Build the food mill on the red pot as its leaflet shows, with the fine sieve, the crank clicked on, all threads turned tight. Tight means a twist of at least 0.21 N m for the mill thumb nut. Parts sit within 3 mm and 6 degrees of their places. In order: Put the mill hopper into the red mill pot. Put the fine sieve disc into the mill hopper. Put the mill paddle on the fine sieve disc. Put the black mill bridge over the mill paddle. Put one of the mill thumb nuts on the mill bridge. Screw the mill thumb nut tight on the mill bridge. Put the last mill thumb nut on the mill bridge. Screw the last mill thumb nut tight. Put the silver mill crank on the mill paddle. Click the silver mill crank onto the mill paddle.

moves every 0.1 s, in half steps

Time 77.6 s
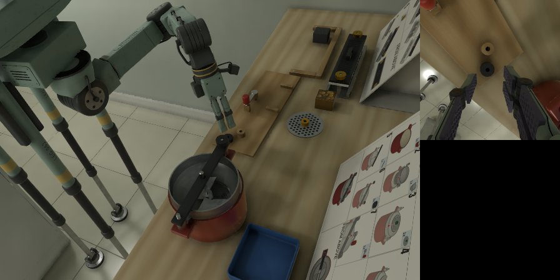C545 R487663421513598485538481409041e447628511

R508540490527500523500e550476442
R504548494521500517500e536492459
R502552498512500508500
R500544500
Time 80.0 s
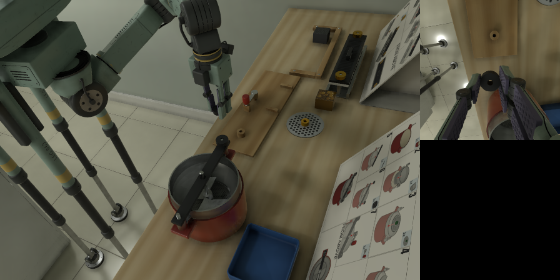C545 R486640411500600500583500444028e454603492

R486458445500460500500e506458452
R484466439500460500500e518480449
R483478435498460500500e528498447
R483488433498462500500e530506445
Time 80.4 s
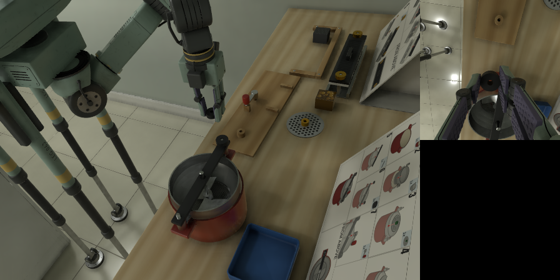C545 R483633399500600500595500470028e457598482

R481494431500460500500e524496443
R479498425500460500500e525498437
R479500425500460500500e525502435
R479502425498460500500e519500437
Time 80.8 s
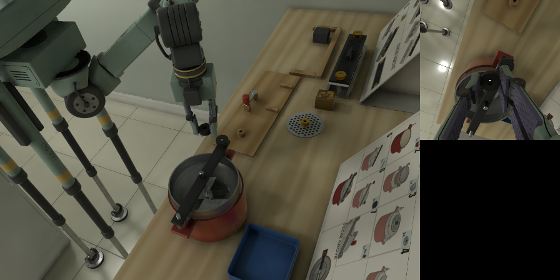C545 R479632384500600500600500497028e462597469

R481502427498460500500e519504435
R479500425498460500500e515502433
R479500425500460500500
R481500425500462500500e507498432
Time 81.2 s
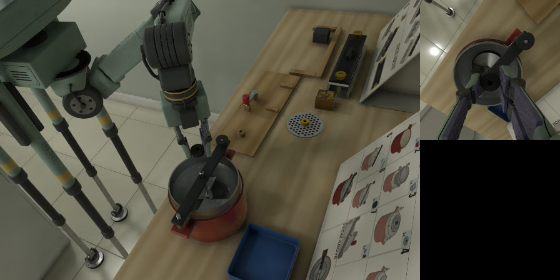C545 R475632369500600500597500526028e465597455

R479498427498462498500e509506430
R479500425498460500500
R481502427498460500500
R481502427498460500500e499508428
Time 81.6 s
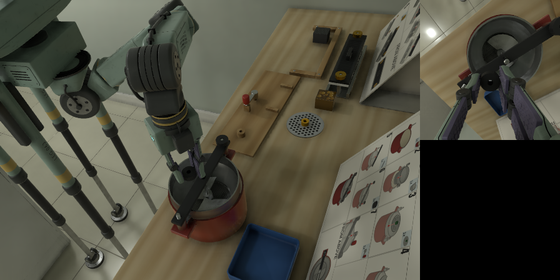C545 R471632354500600500586500552028e466597440

R481506433500460498500e499514434
R483514437500460500500e494508442
R486522445498462500500
R486524453498464500500
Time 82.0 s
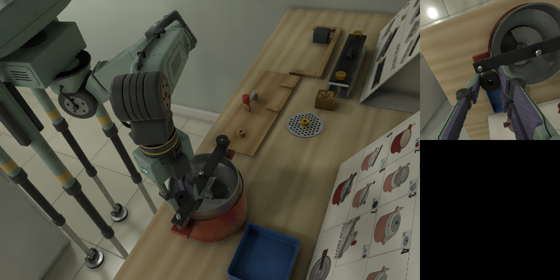C545 R467635341500600500568500574028e465599428

R491516472498476500500
hold
hold
hold
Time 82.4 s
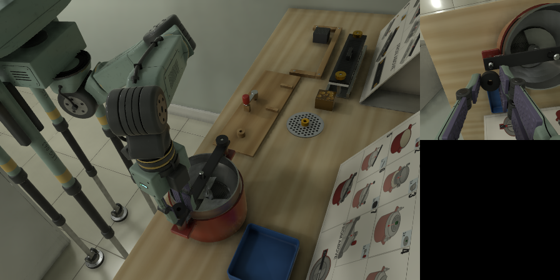C545 R466637337500600499560501580028e464599425

R490508510
R481516517502500498500
R485518515
R494516506
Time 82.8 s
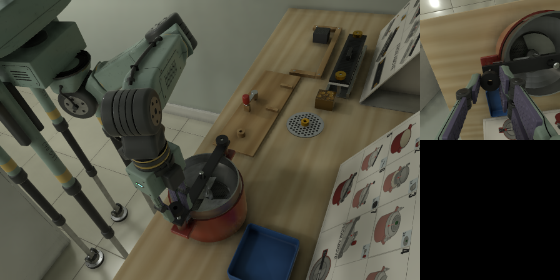C545 R464639340501600500560500580028e465599427

R498516500
R500518498
R500516500
R500514500500508500500
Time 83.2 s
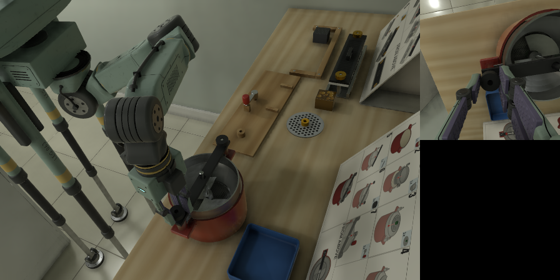C545 R463643339501600500560500580028e466601428

R500510500500544500500e506512500
R500504500500584500500e510522496
R502502502502608500500e510526494
R502502500502610500500
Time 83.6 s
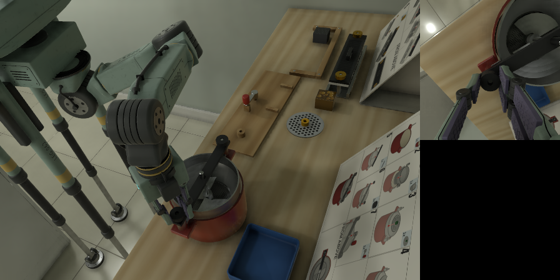C545 R463644339501600499590500543028e468605427

R502502500502610500500e508526492
R502502500500612500500
R502502500500612500500e508524494
R502502500500610500500
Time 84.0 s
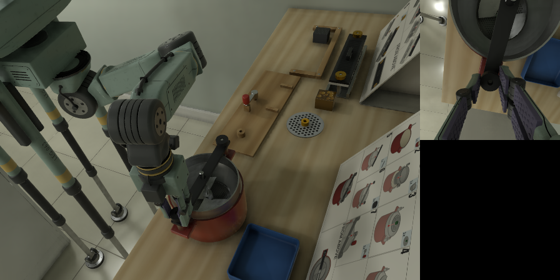C545 R464644340500600500595500468028e470610425

R500502500500614500500e502504498
R500502500500610500500e498492502
R500502500500610498500
R500502500500612500500e502510494
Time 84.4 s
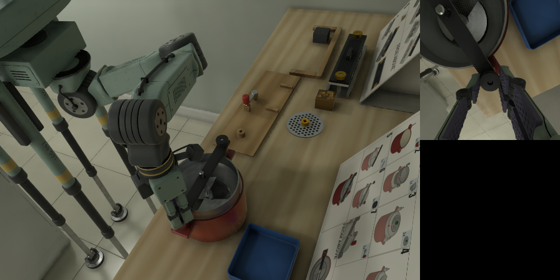C545 R464644340500600500544500410028e470611425

R500502500500610500500e498494500
R500502500500612500500e498494500
R500502500500610500500e502506498
R500502500500610500500e500498500
